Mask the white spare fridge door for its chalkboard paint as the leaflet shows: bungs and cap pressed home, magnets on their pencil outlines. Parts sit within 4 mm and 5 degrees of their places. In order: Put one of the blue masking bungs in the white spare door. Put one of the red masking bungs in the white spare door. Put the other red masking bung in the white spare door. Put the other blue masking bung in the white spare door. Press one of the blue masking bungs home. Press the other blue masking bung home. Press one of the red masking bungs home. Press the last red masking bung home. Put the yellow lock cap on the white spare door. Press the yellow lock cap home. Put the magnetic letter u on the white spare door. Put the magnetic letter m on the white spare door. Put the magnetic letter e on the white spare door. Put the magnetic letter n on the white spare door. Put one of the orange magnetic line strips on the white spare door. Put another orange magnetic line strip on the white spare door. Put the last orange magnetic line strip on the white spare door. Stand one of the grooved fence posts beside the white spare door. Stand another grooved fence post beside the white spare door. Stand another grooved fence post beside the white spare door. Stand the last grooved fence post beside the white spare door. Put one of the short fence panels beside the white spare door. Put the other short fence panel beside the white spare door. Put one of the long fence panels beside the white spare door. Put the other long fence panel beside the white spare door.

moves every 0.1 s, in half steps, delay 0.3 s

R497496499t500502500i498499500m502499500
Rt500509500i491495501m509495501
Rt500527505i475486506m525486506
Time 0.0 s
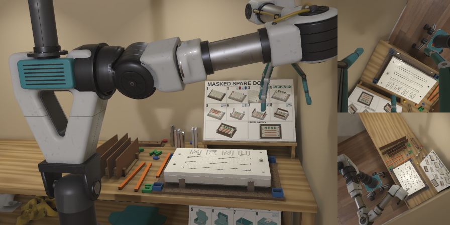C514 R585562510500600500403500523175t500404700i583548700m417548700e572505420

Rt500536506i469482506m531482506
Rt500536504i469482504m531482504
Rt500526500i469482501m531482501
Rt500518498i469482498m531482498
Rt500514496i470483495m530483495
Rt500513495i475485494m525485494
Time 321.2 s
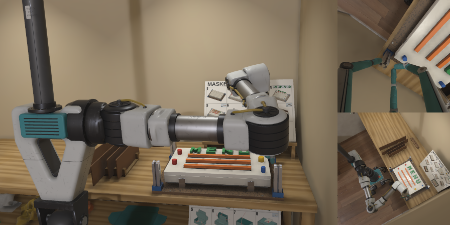C514 R580612523517599501509498600025t500458700i506503700m494503700e552558433

R383502563495464504500
R382502566495464504500
R382502566496464506500
R384502565496466506500
R383502563496466506500e511494589
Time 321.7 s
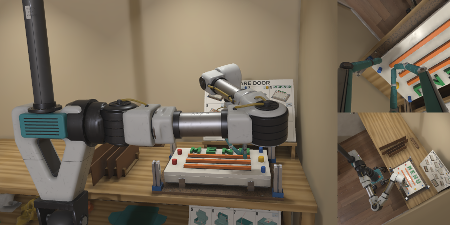C514 R555613537515599501484502599025t500458700i506503700m494503700e556558447

R383502563495466504500e508490594
R383502563495464504500e503490596
R383502563496464506500e498492600
R384502565498464505500e490494606
R384502565498466505500e487496605
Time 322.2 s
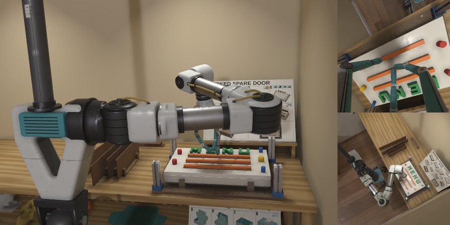C514 R533614550511599500461504592025t500458700i506503700m494503700e558557463

R383500563498466505500e481494605
R383502563498466505500
R384502565498464505500
R383504563498464505500
R383502563500464504500
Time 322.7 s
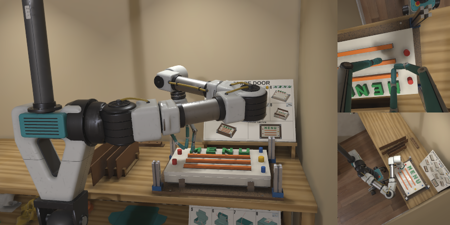C514 R507615564508600500438505578025t500458700i506503700m494503700e555555488

R383502563500466504500e450500600
R384502565500466504500e443498599
R384502565500464504500e435496598
R384502565500464504500
R385502562500464504500
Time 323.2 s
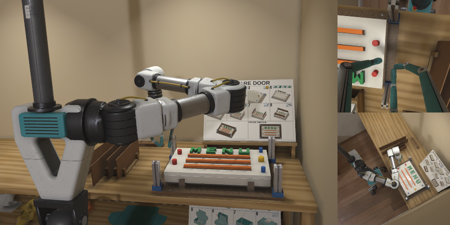C514 R482616579505600500419504559025t500458700i506503700m494503700e546555514

R387502562502466504500
R393502559502468504500
R406502550502472504500
R424504540502478504500
R450512525502486504500
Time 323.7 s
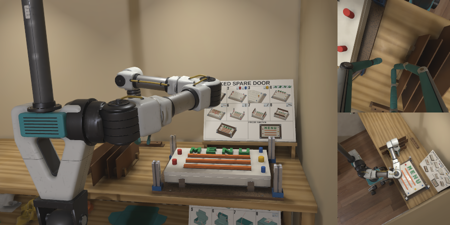C514 R457617593502600500406502535025t500458700i506503700m494503700e529555535

R471520514501492502500
R487516505
R494508500
hold
hold
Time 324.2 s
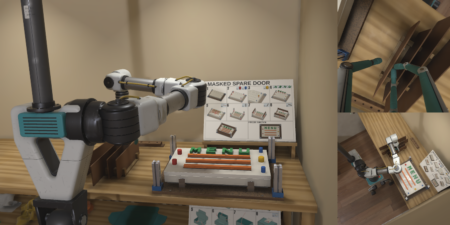C514 R444620600500600500403500522025t500458700i506503700m494503700e518557545

hold
Rt500511500i506503499m494504499
Rt500509500
Rt500509501i507504500m493504500
Rt500508501i505503501m495503501
Rt500509500
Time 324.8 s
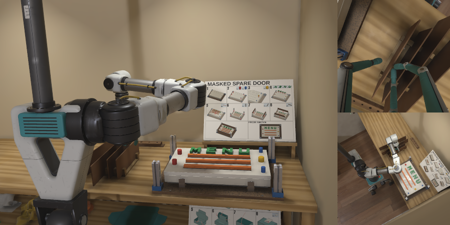C514 R444621600500600500402500522025t500460700i507504699m493504700e517557545

Rt500510499m498501500
Rt500509499i501501500
hold
hold
R497498499
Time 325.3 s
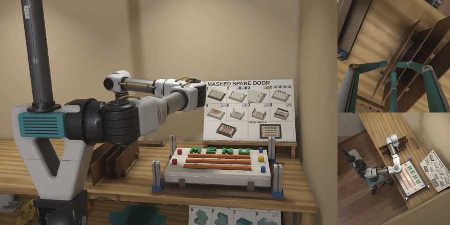C514 R444621600500600500403500522025t500478700i515508700m485509700e517557545

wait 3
R498516501e502504499
R501532502
R501544502
R500542500
R497528499
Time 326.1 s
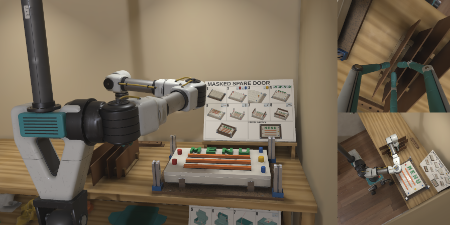C514 R444622601500600500402500522023t500482700i515509700m485509699e517558546

R497512499
hold
hold
hold
hold
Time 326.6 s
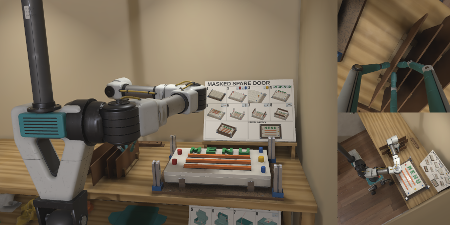C514 R444629601500600500403500522023t500482700i515509700m485509699e517561545

Rt500503500i497498500m502499500
Rt500505500i495497500m504497500
Rt500505500
Rt500505500i495497500m504498500
Rt500505500i495497500m504498500
Rt500505500i495497500m504498500
Rt500501500i495497500m504498500
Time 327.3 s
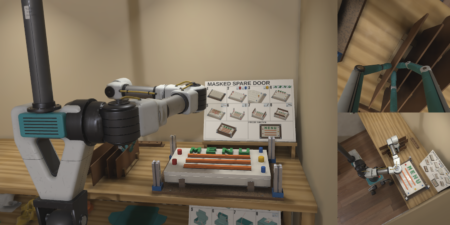C514 R444629601500600500403500522012t500488700i510506700m489506699e517561545

Ri495496500m504497500
Rt500509496i491493495m509494496
Rt500519492i483489490m517490491
Rt500525489i475484485m524485486
Ri476484486m524485486
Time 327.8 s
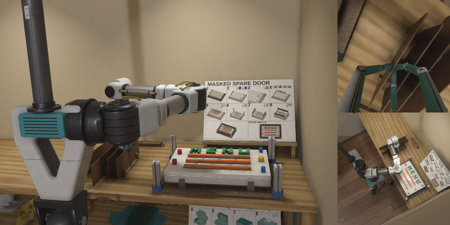C514 R444629601500600500403500522004t500489700i505504701m493504700e518561545

Rt500522491m523485487
Rt500521492i477483487
Ri475484486
hold
hold
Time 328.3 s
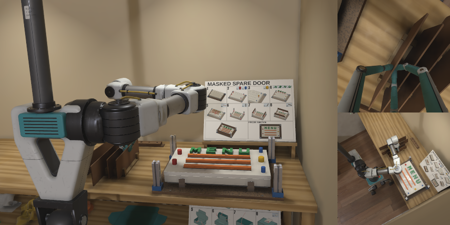C514 R444629601500600500403500522000t500493698i503504699m496504698e518561545

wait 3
R497494499
R497474499
R499452498
R502432495
R509424490
R527428480
R544438471e540468466
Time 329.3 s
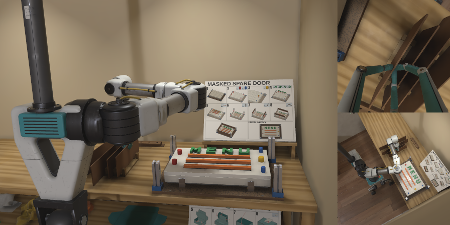C514 R445625601500600500402500522000t500493698i503504699m496504698e517560545

R569446458e560470447
R585448448
R597446441
R600446439
R600446439
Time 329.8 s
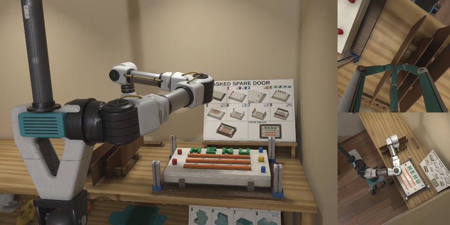C514 R456610595500600501403499522000t500493698i503504699m496504698e527551537

R599448440
R591450443
R581456449
R562468462
R544484471
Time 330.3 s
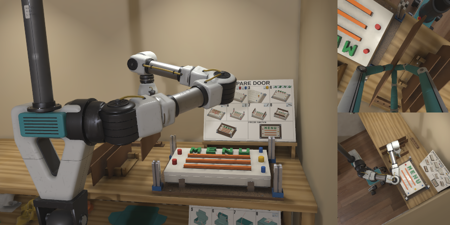C514 R478599582499600501402499522000t500493698i503504699m496504698e542548519

R525502483
R511516491e512504478
R502518495e509508485
Re505504491
R497502499
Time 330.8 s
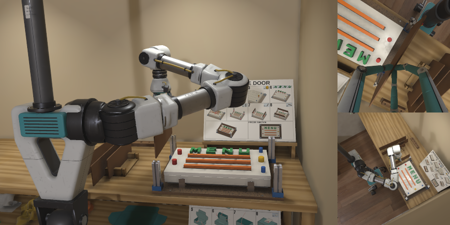C514 R488596576499600500402499522000t500493698i503504699m496504698e547548510

hold
hold
R494494496504500498500
R491496493507500497500
R491502493507500497500
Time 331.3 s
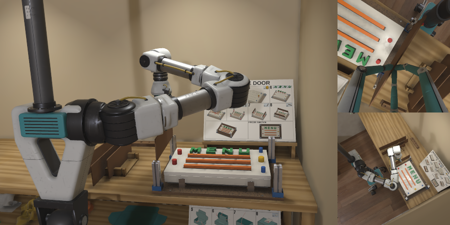C514 R489598576500600500402500522000t500493698i503504699m496504698e547549509

R493510494
R496514495
R497514497
R497514497
R498518501498500501500
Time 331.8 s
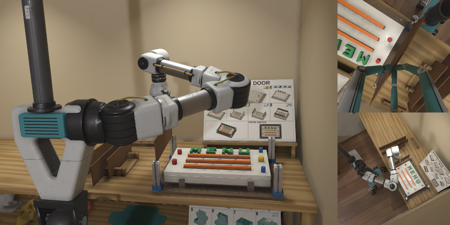C514 R488600575501600504403500522000t500493698i503504699m496504698e548549508

R499530503496500500500
R499544503
R496560502
R496566502498500501500
R498560501
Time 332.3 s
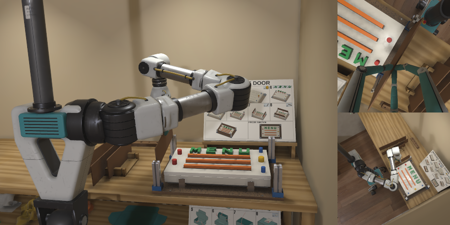C514 R488606576501600502403501522000t500493698i503504699m496504698e548552509

R498550501
R497540499
R497532497
R497530499e503508492
R497526499
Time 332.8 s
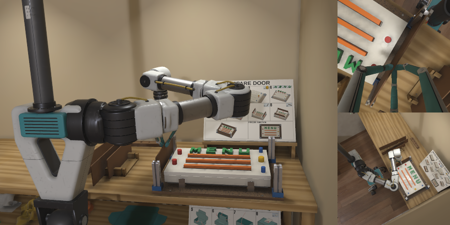C514 R488618576501600501403500522000t500493698i503504699m496504698e548557508

R497518499
hold
hold
hold
hold
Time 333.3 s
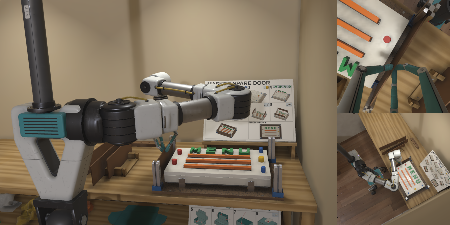C514 R488623576501600501403500522000t500493698i503504699m496504698e549559508

R497504497498500501500t500516494i481488491m517489492
R497502497t500505498i493496497m506496497
R497500499t500499500i501500500m499500500
R499496498t500499500i501500500m499500500
R498474496t500499500i502500500m499500500
R495448498t500498500i502501500m499501500
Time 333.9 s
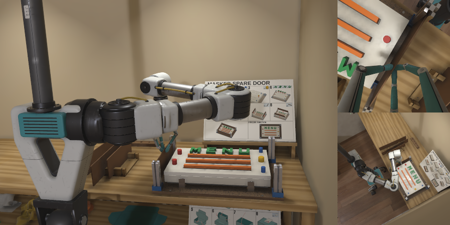C514 R488623576500600501402500522002t500491699i504505699m495505698e549559508

R488426503t500495500i506503500m495502500
R478418509t500492500i509504500m492503501
R461430516t500495500
R445450525i504501500
R426478535
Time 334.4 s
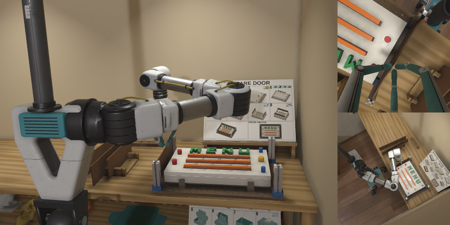C514 R487615576500600501403500522011t500487699i509507699m491506698e548557509

R407500547m499501500e450490577
R392518553
R385526556
R385530556
R383530557
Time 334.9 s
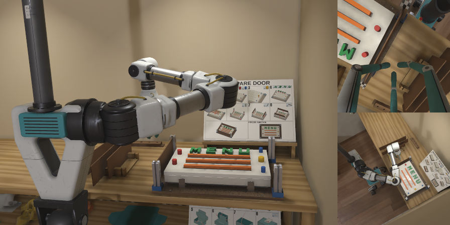C514 R471608585500600500403500522022t500483699i515509699m486509699e538552525

R385530556
R388530555e414512570
R404526546e427508554
R422522536501500502500
R447524524
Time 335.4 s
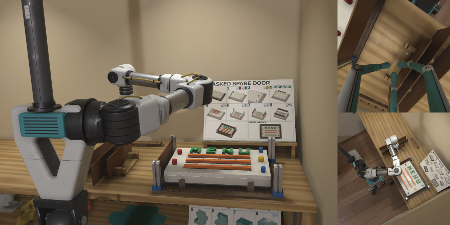C514 R446615598501600500403501522022t500483699i515509699m485509699e519554544

R469526515
R485520506
hold
hold
hold
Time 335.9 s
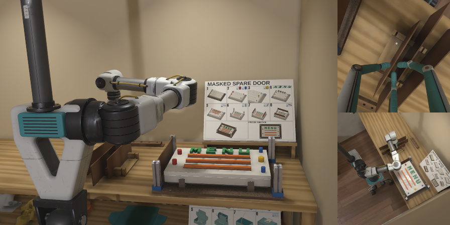C514 R435621603500600500403500522022t500483699i515509699m485509699e509556551

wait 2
R498518496
R498536496
R498548496
R499544498
R497528499
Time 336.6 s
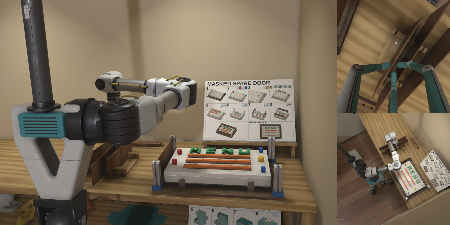C514 R435622604500600500403500522022t500483699i515509699m485509699e509557550

hold
hold
hold
Rt500501500i498499500m501499500
Rt500503500i496498500m503498500
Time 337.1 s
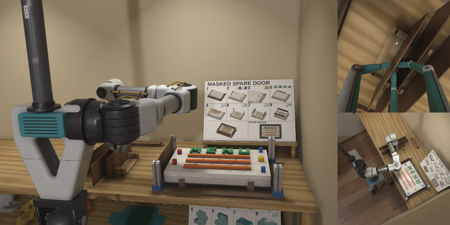C514 R435630603500600500403500522022t500483699i515509699m485509699e510562550

Ri496498500
Rt500503500i496498500m503498500
Rt500503500i496497500m503498500
Rt500503500m503498500
Rt500503500i496497500m503498500
Rt500503500i496498500m503498500
Rt500503500i496498500m503498500
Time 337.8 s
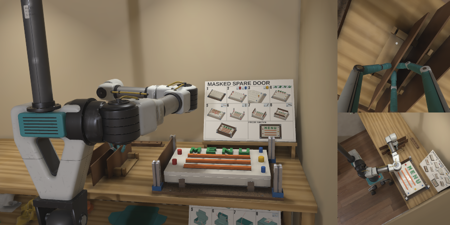C514 R435630603500600500403500522012t500487699i509506699m489506699e510562550

Rt500498501i496497500m503498501
Ri500499499m504498500
Ri501500500m505497500
Rt500507498i492495497m507496497
Rt500517493i479488490m518490490
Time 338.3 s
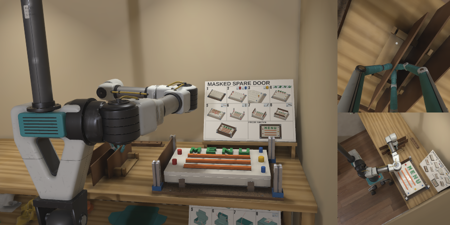C514 R435630603500600500403500522004t500489700i505504700m493504700e510562550

Rt500526489i468482483m528484483
Rt500526489i467481481m530483482
Rt500524490
hold
hold
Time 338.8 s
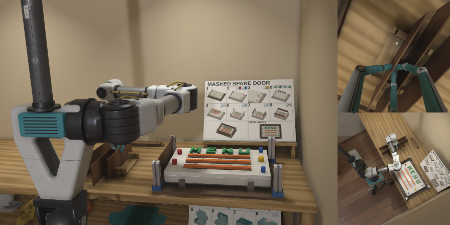C514 R435630603500600500403500522000t500491698i504502699m496502699e510562550

Ri469482482
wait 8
R497494499
R497474499
R497448499
R501414497
R504392494
R518382491
R535388486
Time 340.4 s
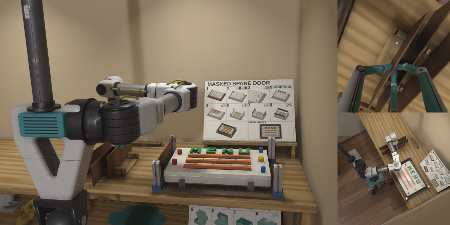C514 R435625603500600500403500522000t500491698i503502699m496502699e510560550

R558404478e543450467
R577424472e560446451
R598448464e574450437
R611468461e582470427
R621482457e589492418
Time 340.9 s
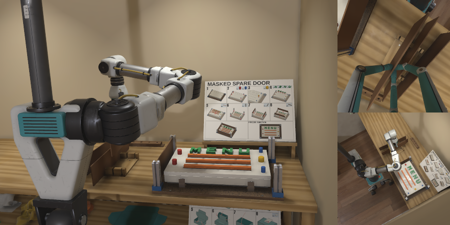C514 R442603601500600500403500522000t500491698i503502699m496502699e513549547

R625490457
R624494455
R625496457
R623496458
R625494457e561512408
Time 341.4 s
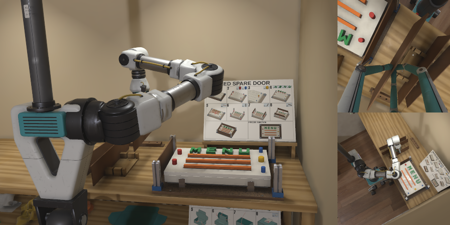C514 R471597591499600500403499522000t500491698i503502699m496502699e534544528

R624494455
R624494455
R622496456
R623496458
R623494458
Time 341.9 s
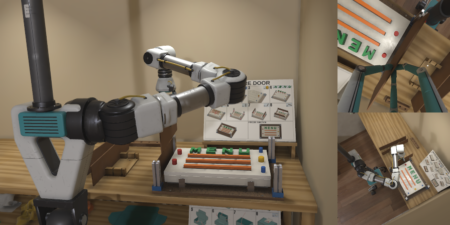C514 R496597583499600500403499522000t500491698i503502699m496502699e546546512

R625494457
R624494455e524510421
R624494455e520508423
R625494457
R623494458
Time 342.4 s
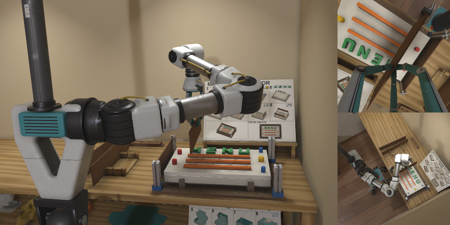C514 R527596573499600500403499522000t500491698i503502699m496502699e555550490

R622494456
R622494456
R624494455
R624494455
R625494457
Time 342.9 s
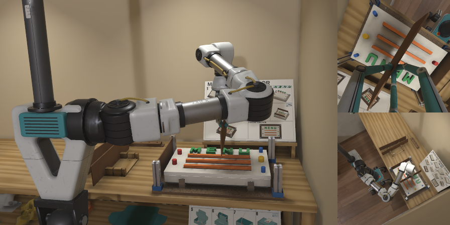C514 R552596565499600500403499522000t500491698i503502699m496502699e557552479

R623492458
R617494458e503498490
R607494460e502496495
R586498467e501498502
R564504476e502502504
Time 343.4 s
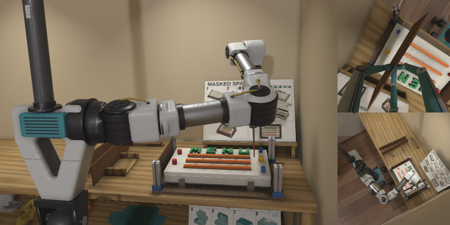C514 R580595556499600500403499522000t500491698i503502699m496502699e557553472

R538516487e502504499
R518522492
R505518496
hold
hold
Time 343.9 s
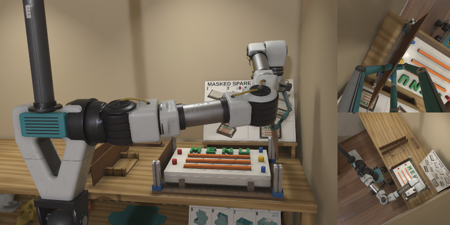C514 R596598550499600500403499522000t500491698i503502699m496502699e558553471

hold
hold
R494496496504500500500
R490496497507498501500
R491502495507498501500
